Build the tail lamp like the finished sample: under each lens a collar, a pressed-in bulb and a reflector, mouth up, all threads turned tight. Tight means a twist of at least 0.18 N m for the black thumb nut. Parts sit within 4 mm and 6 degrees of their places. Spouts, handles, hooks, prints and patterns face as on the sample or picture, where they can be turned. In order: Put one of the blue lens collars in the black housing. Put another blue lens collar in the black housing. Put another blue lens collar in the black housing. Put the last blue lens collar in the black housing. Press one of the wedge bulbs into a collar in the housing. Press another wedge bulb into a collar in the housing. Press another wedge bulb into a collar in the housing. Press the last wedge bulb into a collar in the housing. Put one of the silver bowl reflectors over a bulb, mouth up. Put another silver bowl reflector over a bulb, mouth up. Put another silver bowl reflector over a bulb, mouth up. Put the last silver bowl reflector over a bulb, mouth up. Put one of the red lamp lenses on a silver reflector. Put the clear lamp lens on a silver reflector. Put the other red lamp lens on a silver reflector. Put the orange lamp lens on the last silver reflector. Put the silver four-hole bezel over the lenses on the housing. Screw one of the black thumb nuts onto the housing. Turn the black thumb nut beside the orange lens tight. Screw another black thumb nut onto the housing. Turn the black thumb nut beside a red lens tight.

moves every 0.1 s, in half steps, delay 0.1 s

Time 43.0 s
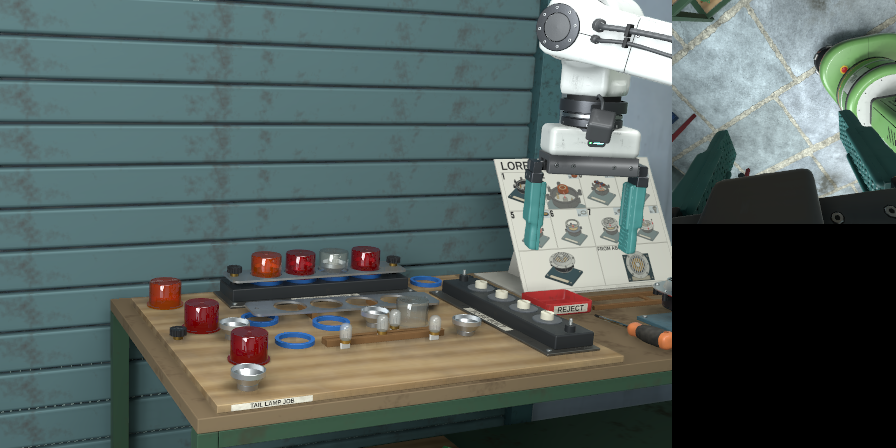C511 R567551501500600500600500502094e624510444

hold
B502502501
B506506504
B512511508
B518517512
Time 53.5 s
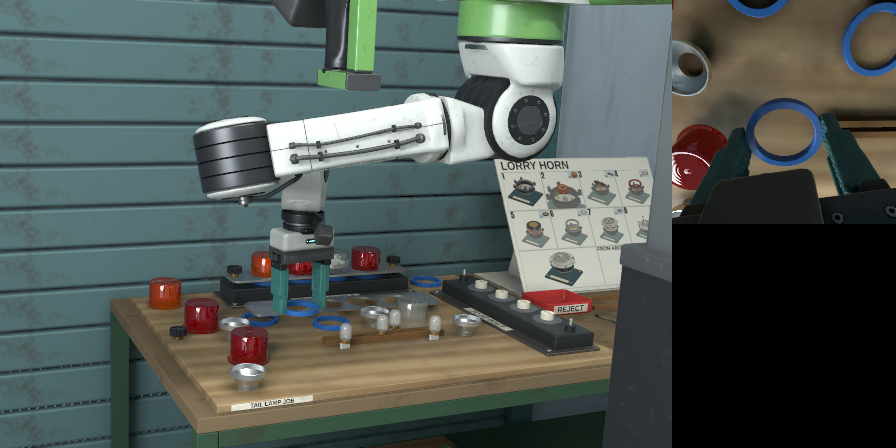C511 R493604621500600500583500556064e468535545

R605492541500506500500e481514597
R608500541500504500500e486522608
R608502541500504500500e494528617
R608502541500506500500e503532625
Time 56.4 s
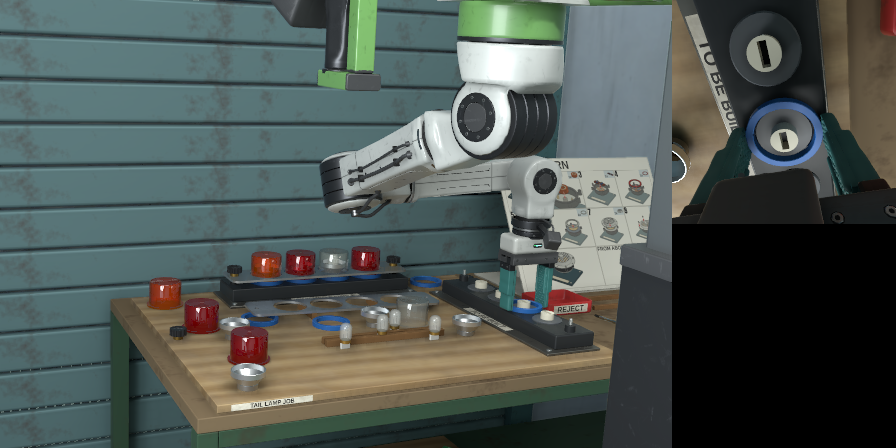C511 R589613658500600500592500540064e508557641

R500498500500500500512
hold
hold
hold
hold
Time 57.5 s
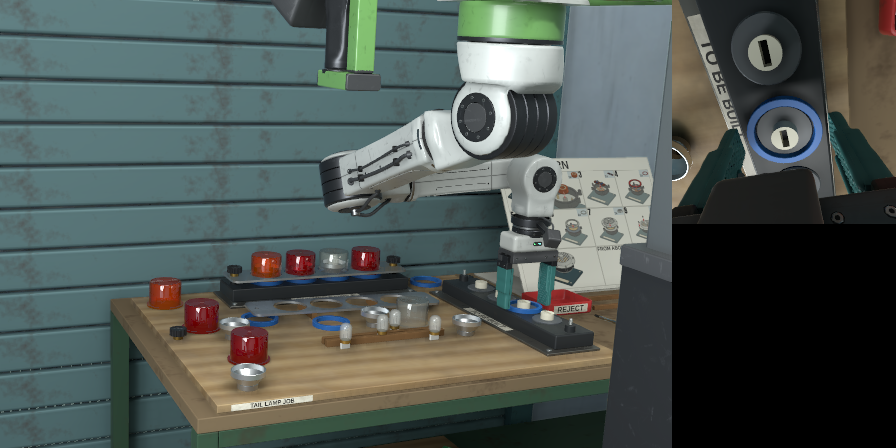C511 R588610658500600500592500540076e507556641

R461454495500508500500e464464489
R430464493500514500500e436470463
R406484490500518500500e420478440
R396496488500520500500e415478425
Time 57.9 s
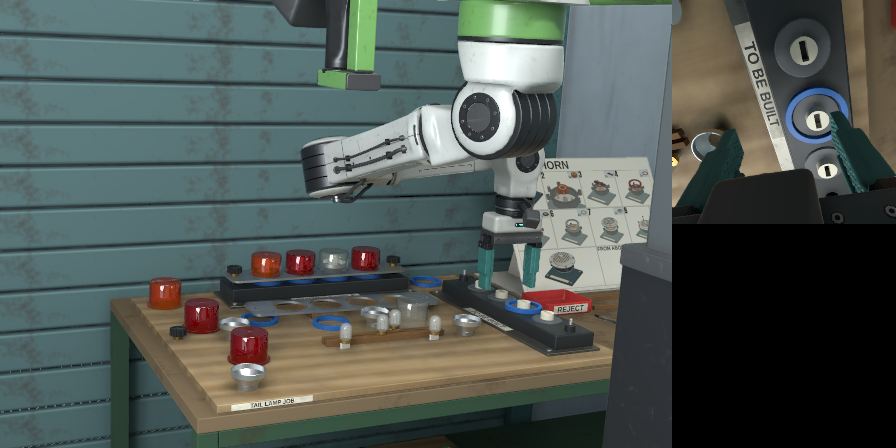C511 R575603656500600500595500531079e495549634

R396500488500522500500
R393500488498522501500
R393500488498520501500
R396500488500520500500e439472407
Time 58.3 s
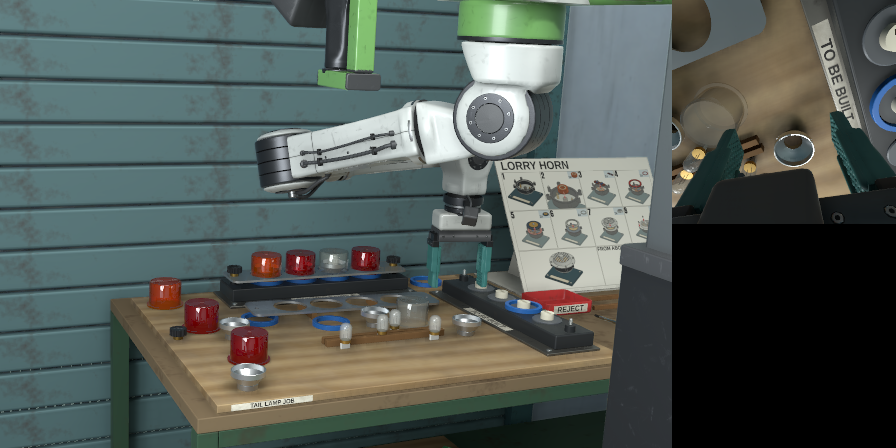C511 R552603654500600500599500516079e479545615

R396502488500522500500
R393502488498522501500
R394500489500522500500
R394500489501522502500e471470416
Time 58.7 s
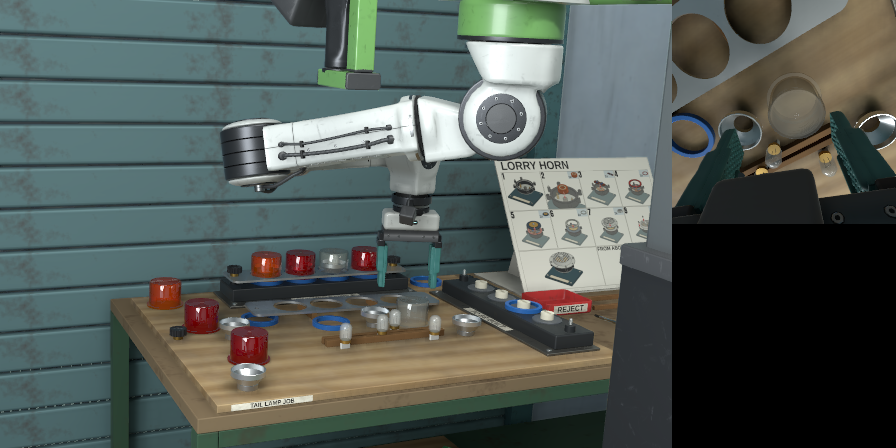C511 R529603651501600500600499499079e469540595

R396500488501522502500
R396500488500520500500
R393500488500520500500
R394500489498522501500
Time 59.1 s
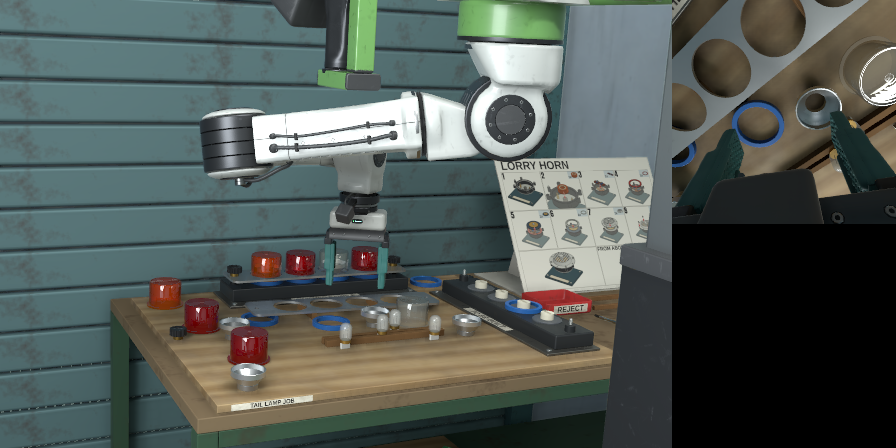C511 R507603649501600500599499484079e465535578

R394500489498522501500e498508440
R396502488500522500500e502516445
R397504486500522500500e502506453
R404504491501520502500e500494470
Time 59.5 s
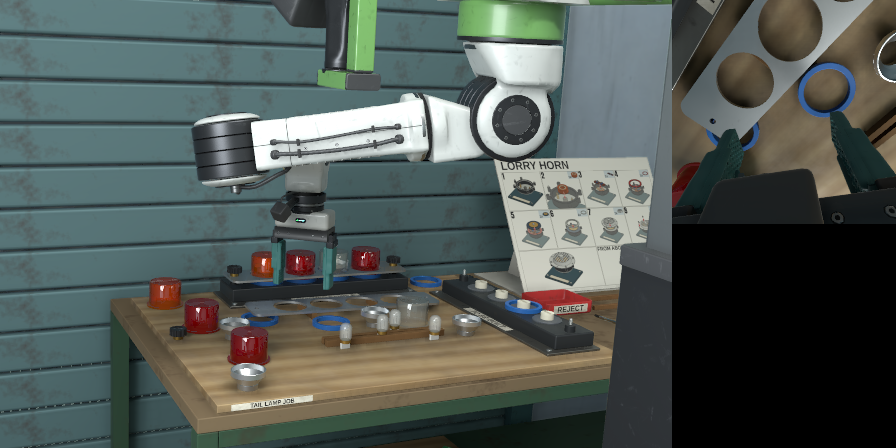C511 R484604646501600500595499468079e465536567

R417508490501516502500e500492479
R444514494501512502500
R469514495
R489510499498502501500
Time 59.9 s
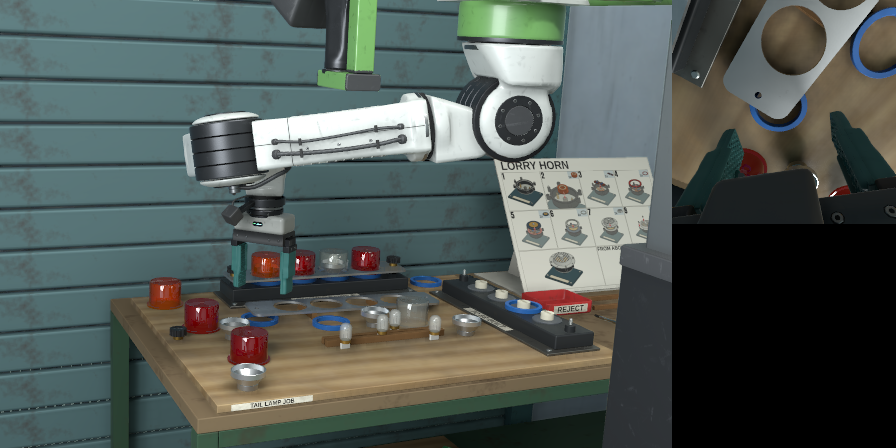C511 R471607645500600500592500460079e465536563

hold
hold
R500498500
R500500500
R501510502
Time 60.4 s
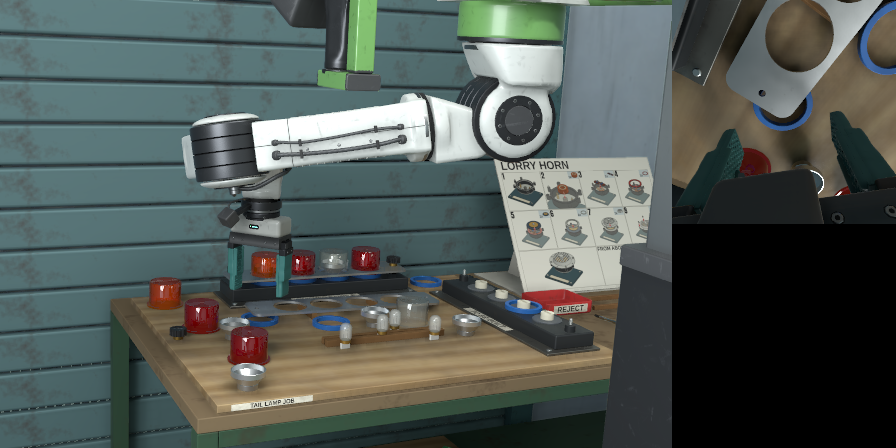C511 R470607645500600500592500460079e465536564

R501524502
R501544502
R502558499
R500550500
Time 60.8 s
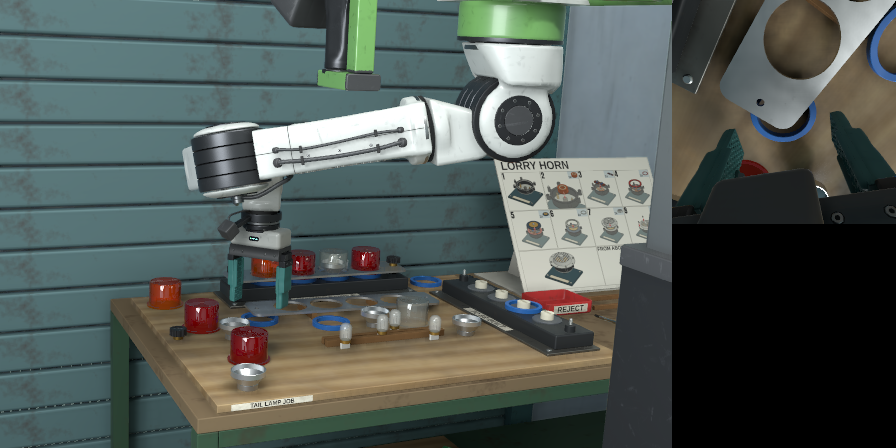C511 R471616645500600499592500460079e466541565

R500532500
R502514499
R500504500
hold
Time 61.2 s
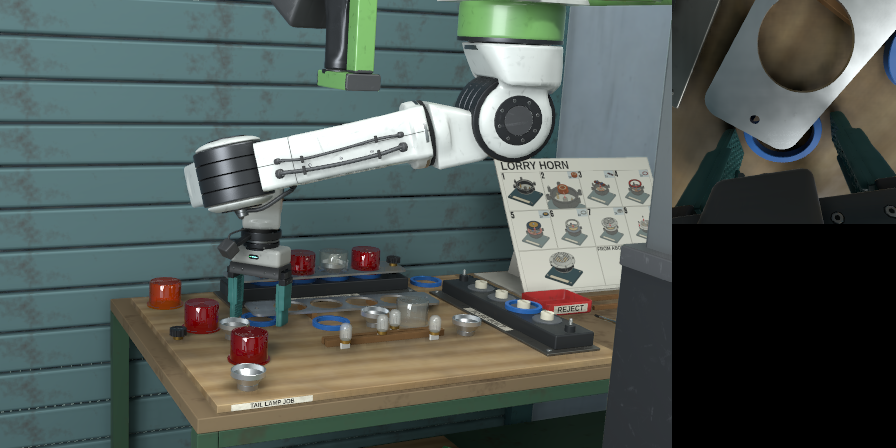C511 R471620645500600500592500460079e466544565

R500498500500500500480
hold
hold
R500500500
hold
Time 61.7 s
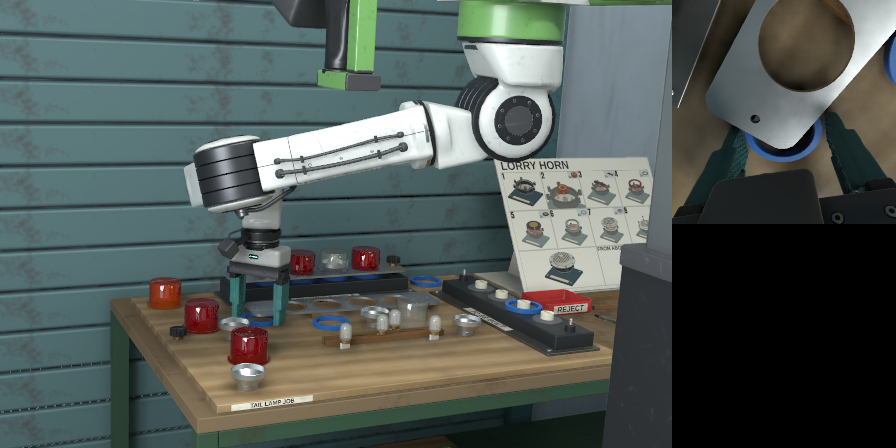C511 R471620645500600499592500460065e466544565

hold
hold
R500500500500500500494
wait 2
R501498489
R504498475
R509496462e503494460
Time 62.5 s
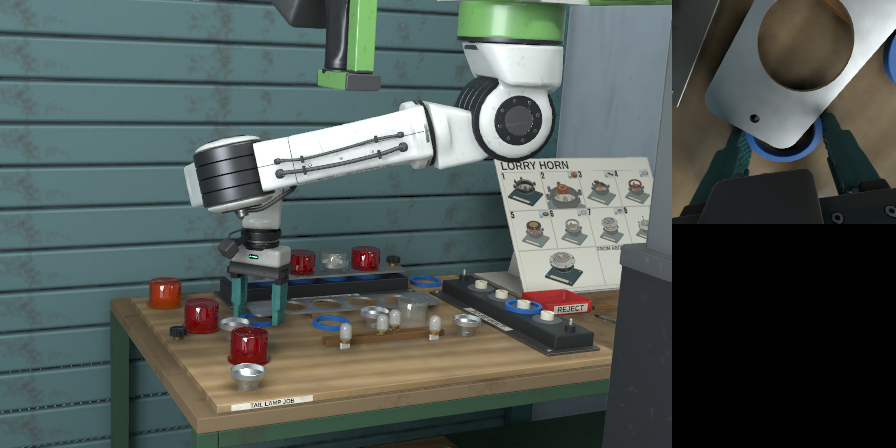C511 R471620643500600499592500460065e466544562

R513496457e503490455
R511488455e503486455
R512476463e503484460
R514448482500500500500e497470479
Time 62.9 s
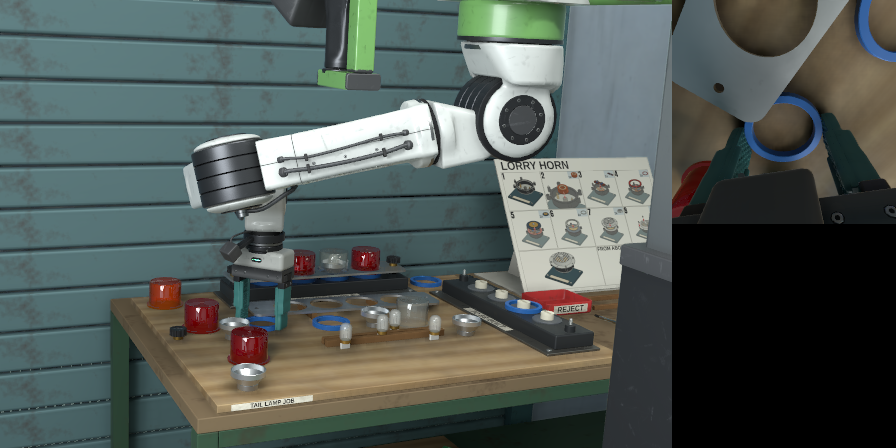C511 R473617634500600500592500460065e467541553

R520426504500496500500e492460497
R548438524500488500500e491476529
R578464543500482500500e490492552
R593486551500480500500
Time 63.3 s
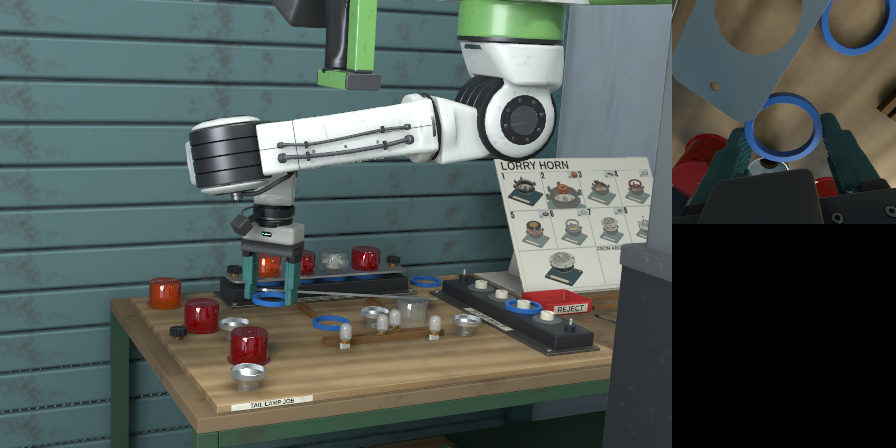C511 R481606637500600500594500465065e465536558

R594494553499478498500
R594498553500478497500
R594498553502478499500e506518588
R593498551500478500500e510514593
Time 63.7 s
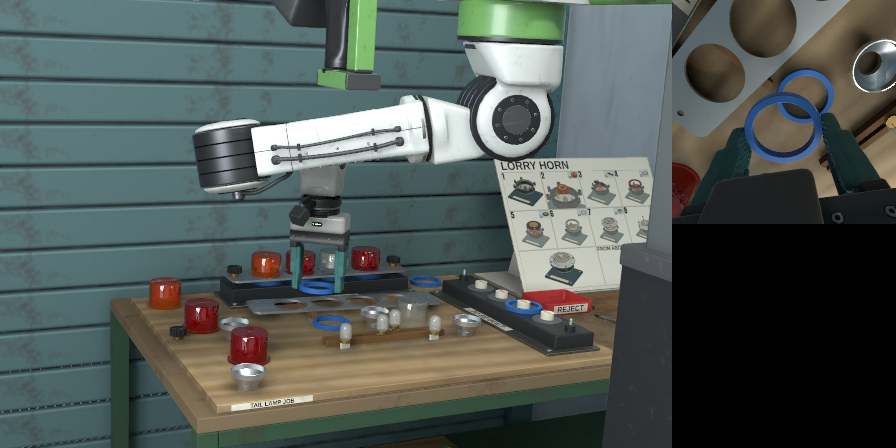C511 R501605648500600500598500481065e465540576

R595498550500478500500e516516597
R595498550500478500500e522516598
R594498553502478499500
R594498553502478499500
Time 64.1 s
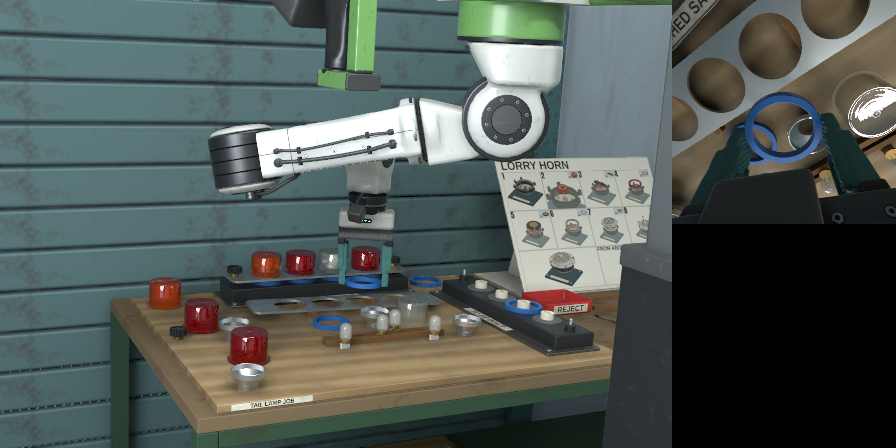C511 R521604659500600500600500497065e470543597

R593498551500478500500
R593498551500478500500
R594498553500478500500e554506594
R594498553500478500500
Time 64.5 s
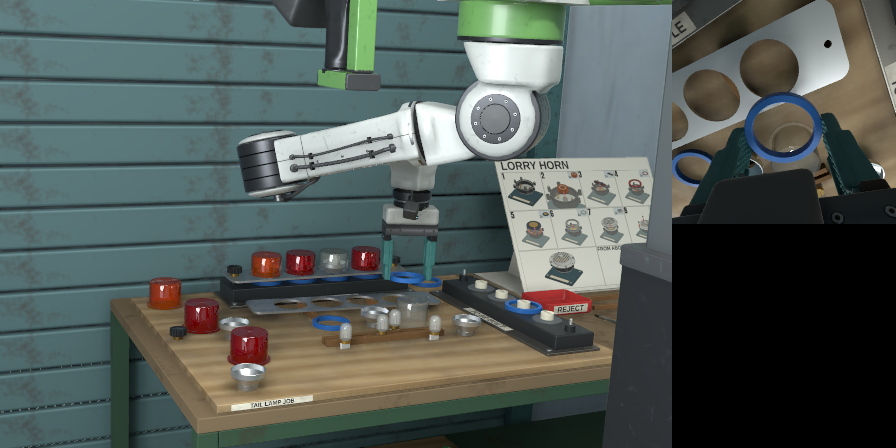C511 R541604670500600500599500513065e481547618

R593498551503478500500
R595498550503478500500
R592498550502478499500e573502574
R583502546500480500500
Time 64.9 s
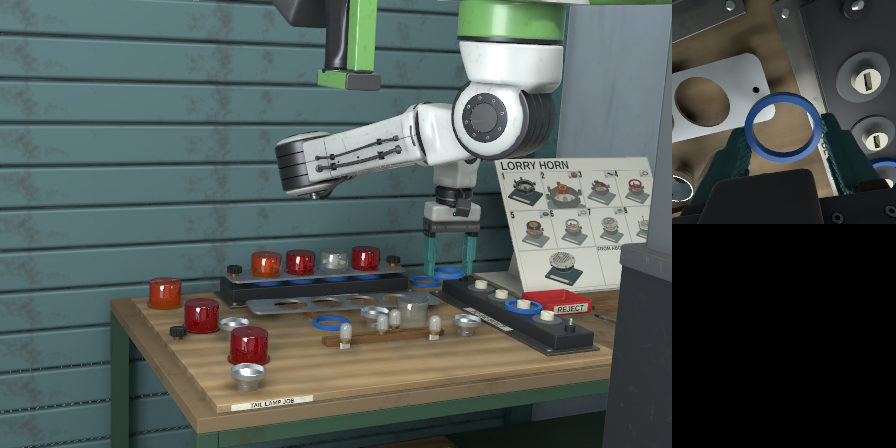C511 R562604681500600500596500530065e496548636

R571508539500484500500
R549514526502490499500
R525516513502494499500
R507510505
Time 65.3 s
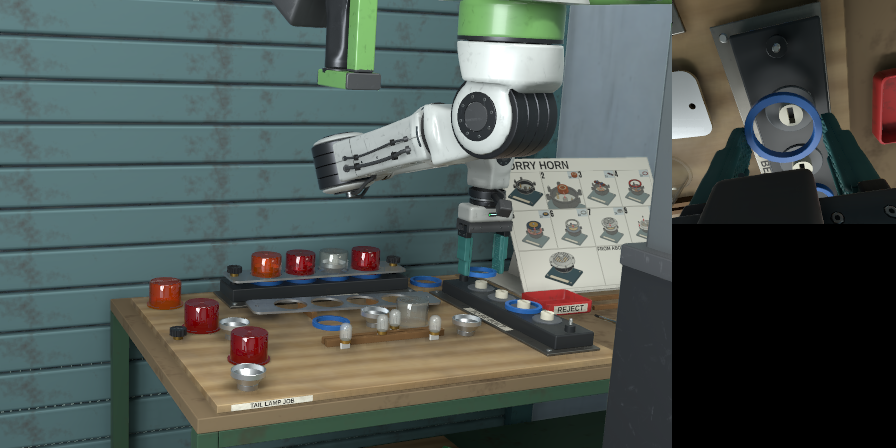C511 R575606688500600500592500540065e506550643

hold
R500500500
hold
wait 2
R500498500504500502500
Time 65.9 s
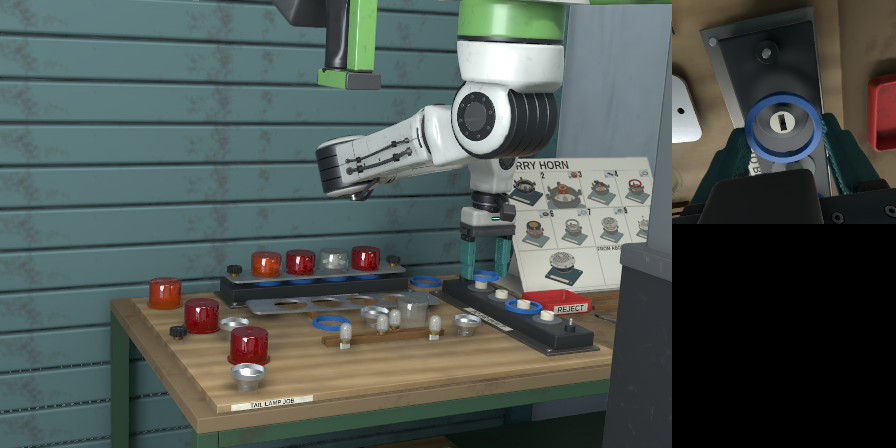C511 R575607689500600500592500540065e506550643

R500498500505500503500
hold
hold
R497512500
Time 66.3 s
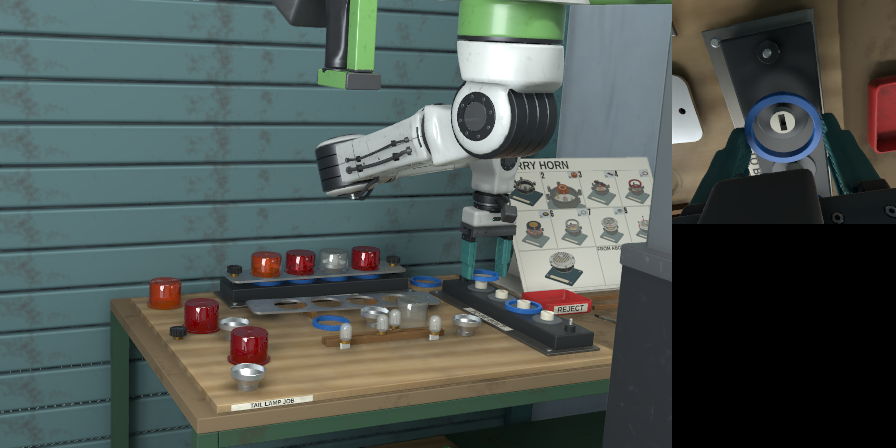C511 R575607689499600502592500540065e506550643

R497524500
R500526500
R502522499e502506499
R502514499
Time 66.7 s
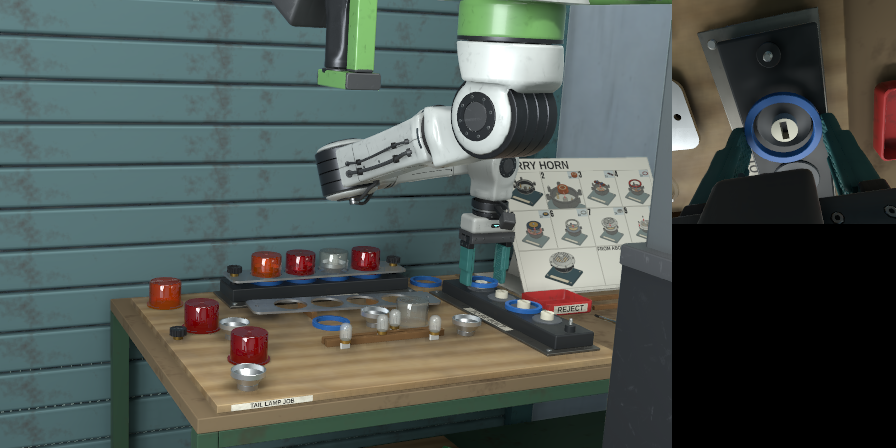C511 R575611689499600502592500540065e506552642

hold
hold
R500500500500500500512
hold
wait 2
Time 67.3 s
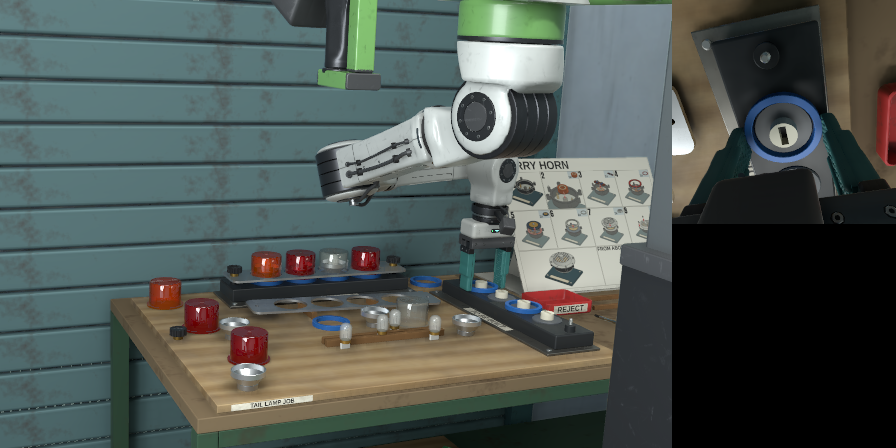C511 R575613689499600502592500540065e506552642

hold
hold
hold
hold
R500488500
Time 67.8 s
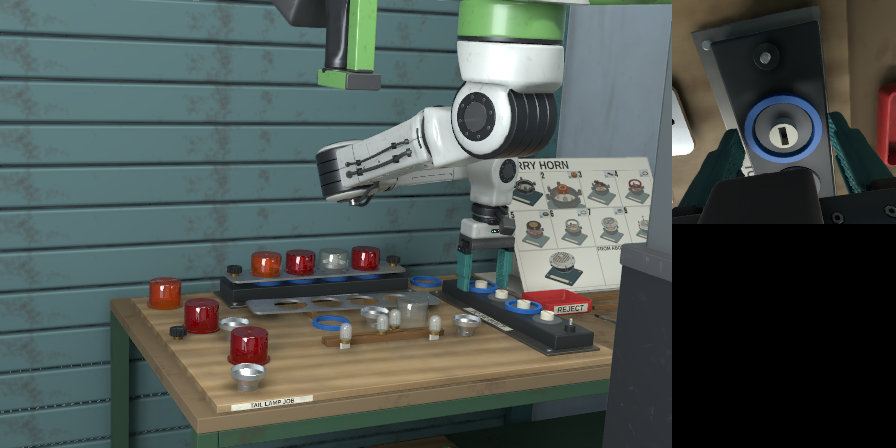C511 R575613689499600502592500540077e506552642

R500476500
R497456505
R491444514499500498503
R473456539
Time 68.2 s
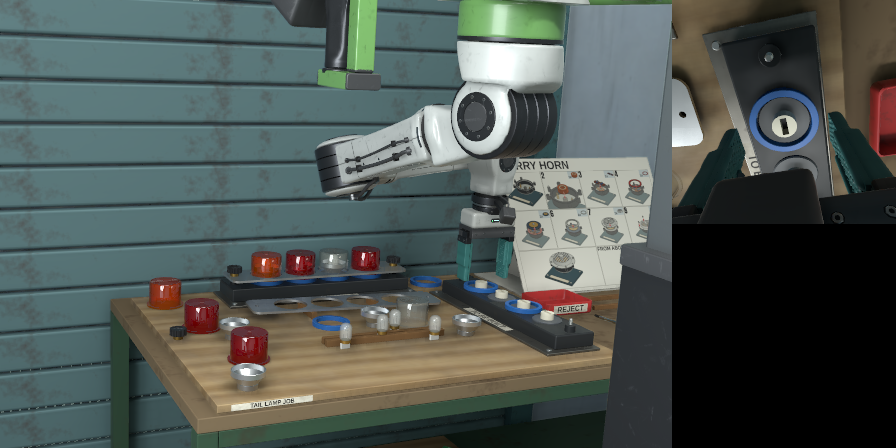C511 R573603691500600502592500540077e506548643

R455478564e501474510
R447494579e504478510
R445504580500500500500e509480513
R445508580
